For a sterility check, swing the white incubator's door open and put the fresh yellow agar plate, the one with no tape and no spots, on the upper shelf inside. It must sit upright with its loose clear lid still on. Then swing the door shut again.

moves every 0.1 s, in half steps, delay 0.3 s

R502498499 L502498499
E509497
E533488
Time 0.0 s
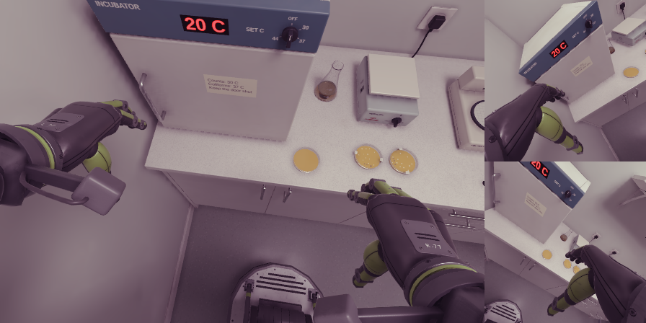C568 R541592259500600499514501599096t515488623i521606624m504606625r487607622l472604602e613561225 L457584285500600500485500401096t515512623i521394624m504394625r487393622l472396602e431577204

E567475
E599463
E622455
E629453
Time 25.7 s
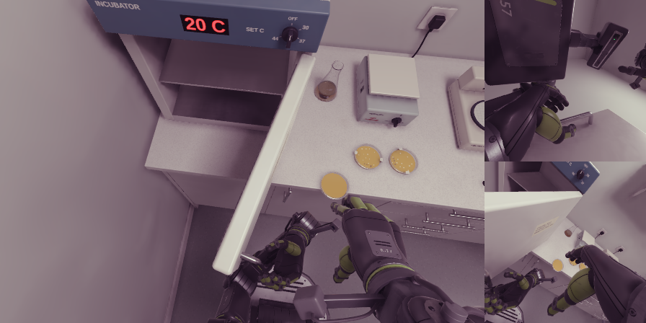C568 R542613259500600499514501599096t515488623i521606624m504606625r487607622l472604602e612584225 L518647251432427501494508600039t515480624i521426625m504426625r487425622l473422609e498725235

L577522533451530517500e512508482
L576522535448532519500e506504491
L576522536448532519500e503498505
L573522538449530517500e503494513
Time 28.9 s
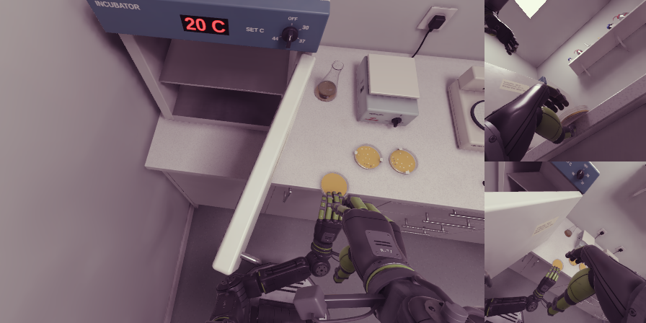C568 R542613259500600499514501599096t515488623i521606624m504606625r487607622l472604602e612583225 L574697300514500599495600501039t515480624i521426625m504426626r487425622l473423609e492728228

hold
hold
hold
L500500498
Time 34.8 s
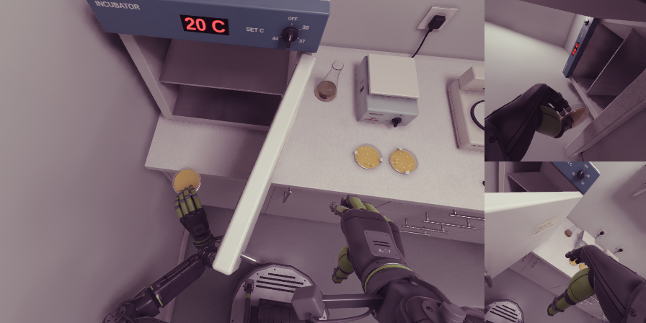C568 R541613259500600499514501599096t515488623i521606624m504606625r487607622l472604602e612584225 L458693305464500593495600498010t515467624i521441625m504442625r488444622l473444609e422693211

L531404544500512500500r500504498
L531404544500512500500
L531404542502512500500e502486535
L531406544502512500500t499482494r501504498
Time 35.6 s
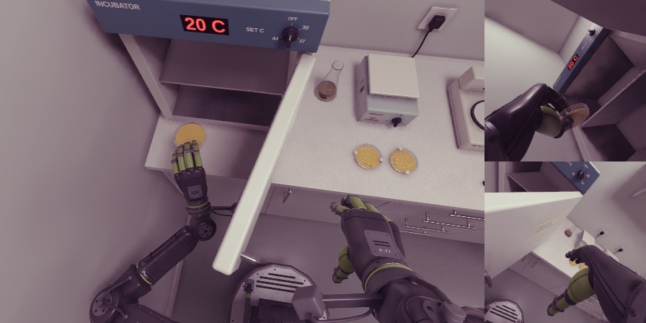C568 R541613259500600499514501599096t515488623i521606624m504606625r487607622l472604602e612584225 L468652325481500598495600499010t515467624i521441625m504442625r487444621l473444609e419682224

L517486576
L516496580
L516498582r500504498
L516498578
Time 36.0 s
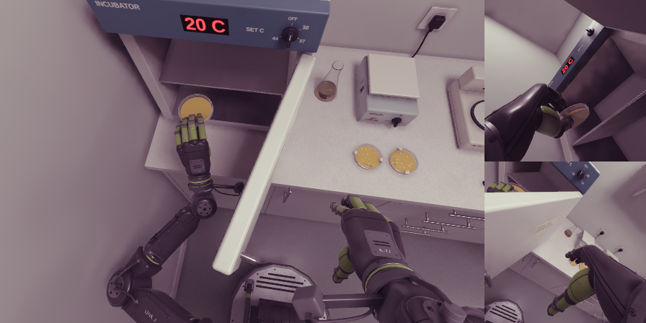C568 R541613259500600499514501599096t515488623i521606624m504606625r487607622l472604602e612584225 L472641338486500599495600499011t515467624i521441625m504442625r488444622l473444609e425685235

L513500565
L511500548500500502500
L507500524r501503499
hold
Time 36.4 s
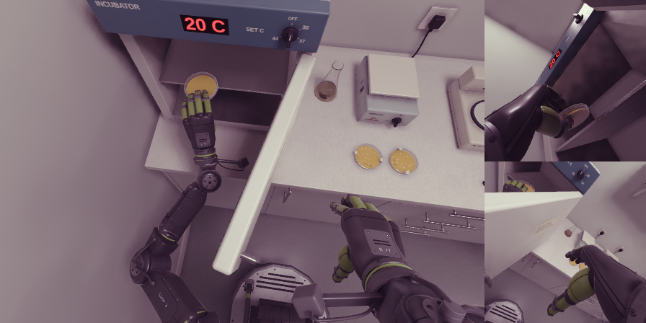C568 R541613260500600499514501599096t515488623i521606624m504606625r487607622l472604602e612584225 L475641356486500599495600499011t515467624i521441625m504442625r487444621l473444609e436690248

hold
hold
hold
Lm501505498
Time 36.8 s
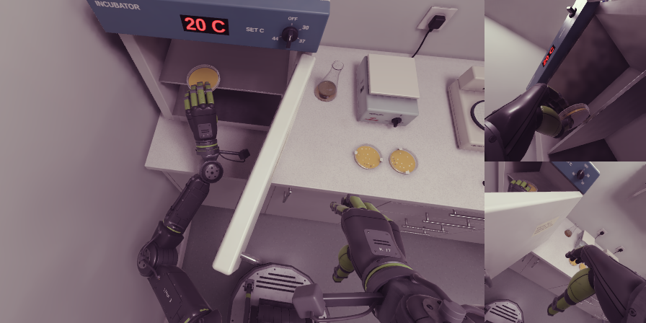C568 R541613259500600499514501599096t515488623i521606624m504606625r487607622l472604602e612584225 L476641360486500599495600499011t515467624i521441625m504442625r488444622l473444609e440690252

L504496499
L505496497
Lr500504498
hold
Lt499482494
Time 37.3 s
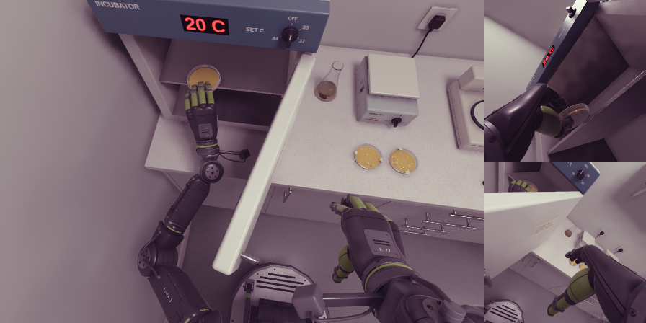C568 R541613259500600499514501599096t515488623i521606624m504606625r487607622l472604602e612584225 L476641361486500599495600499011t515467624i521441625m505442625r488444622l473444609e440690252

Lm500504498
L502498499r500503499
L502502500
L503504503
L503506505r501504498
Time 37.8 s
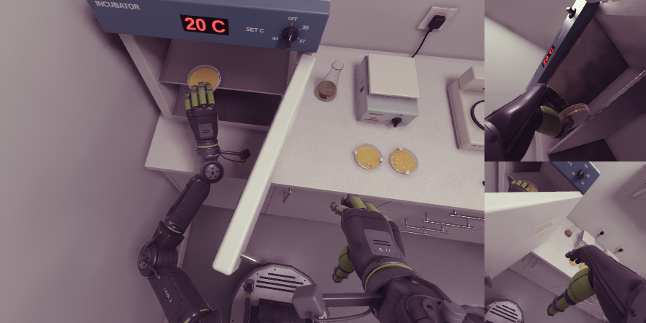C568 R541613259500600499514501599096t515488623i521606624m504606625r487607622l472604602e612584225 L476641360486500599495600499011t515467624i521441625m505442625r488444621l473444609e441690252

L501506502502498500500m500505498
L501506502
L503502505r500503499
L503498507
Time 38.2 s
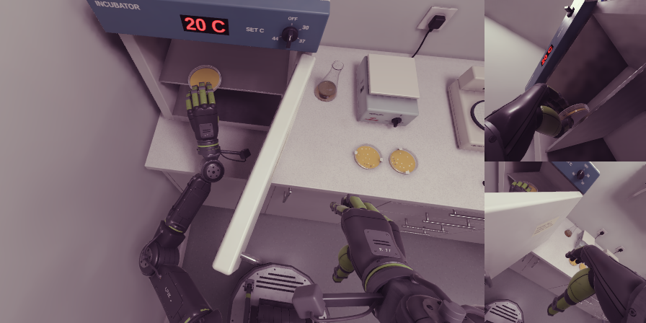C568 R541613259500600499514501599096t515488623i521606624m504606625r487607622l472604602e612584225 L476643362486500599495600499011t515467624i521441625m505442625r487444621l473444609e441691253

L503498507
L504496507
L504496509t500482494r501504498
L502496509
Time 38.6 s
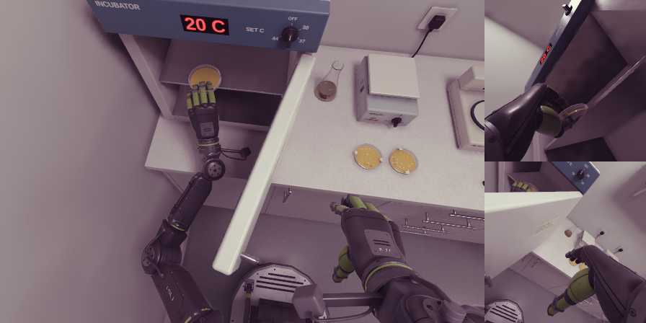C568 R541613259500600499514501599096t515488623i521606624m504606625r487607622l472604602e612584225 L476644363485500599495600499011t515467624i521441625m504442625r487444622l473444609e443691253

L501494494t500482494
Li499510496m500504498r500503499
L501496496r500502499
hold
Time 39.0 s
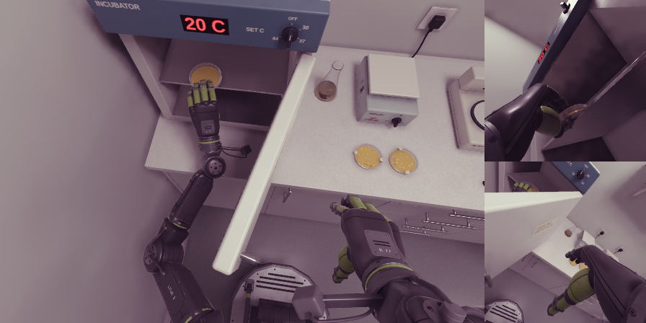C568 R541613259500600499514501599096t515488623i521606624m504606625r487607622l472604602e612584225 L477644364485500599495600499011t515467624i521441625m504442625r488444621l473444609e444691254

hold
hold
L501498496
L501500494
L501502494
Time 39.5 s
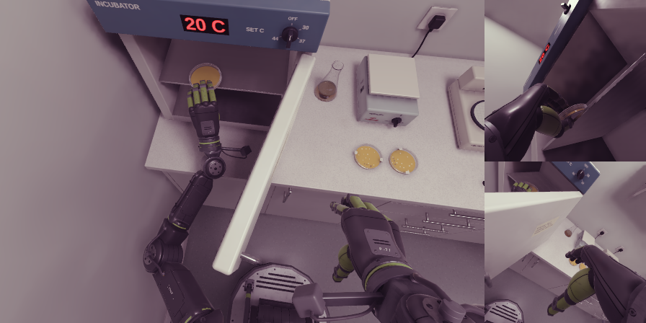C568 R541613260500600499514501599096t515488623i521606624m504606625r487607622l472604602e612584225 L477644364485500599495600499011t515467624i520441625m504442625r487444621l473444609e444691254

L501502496
hold
hold
hold
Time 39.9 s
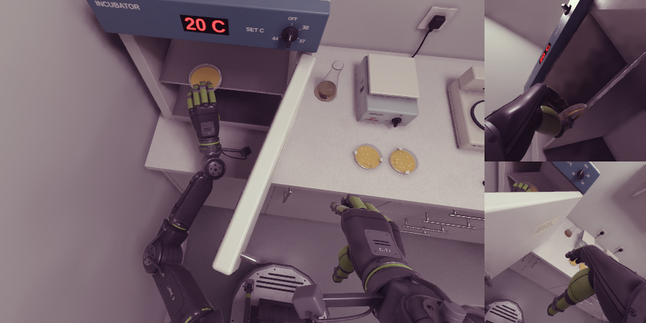C568 R541613259500600499514501599096t515488623i521606624m504606625r487607622l472604602e612584225 L477645364485500599495600500011t515467624i520441625m504442625r487443621l473444609e443692254

Lt500491497i500505498m500502499r500502499
Lt500501500i500501500m500501500r500501500
L502498499t500502500i500498500m500498500r500498500l500498500
Lt500504500i500496500m500496500r500496500l500495500
Lt500509500i500489500m500488500r500486500l498486500
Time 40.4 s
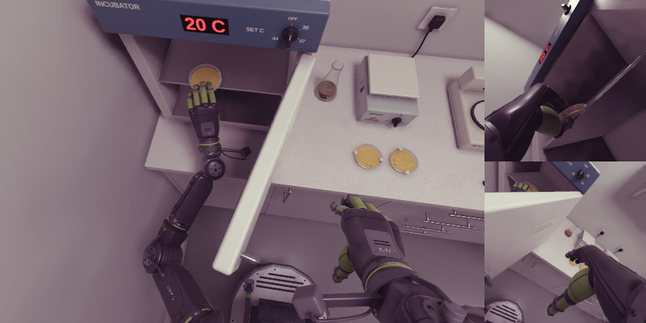C568 R541613259500600499514501599096t515488623i521606624m504606625r487607622l472604602e612584225 L477645364485500599495600500012t515467624i520441625m504441625r487443621l473444609e443692254

Lt500512500i500486500m500485500l499486501
Lt500509500i500490500m500489500r500488500l500488500
Lt500504500i501496500l501492500
Lm500499500
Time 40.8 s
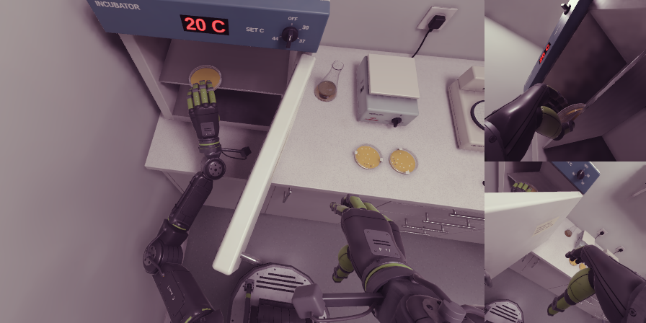C568 R541613260500600499514501599096t515488623i521606624m504606625r487607622l472604602e612584225 L477645364485500599495600499027t515475624i520433625m504433625r487434622l472434609e443692254

hold
hold
hold
hold
hold
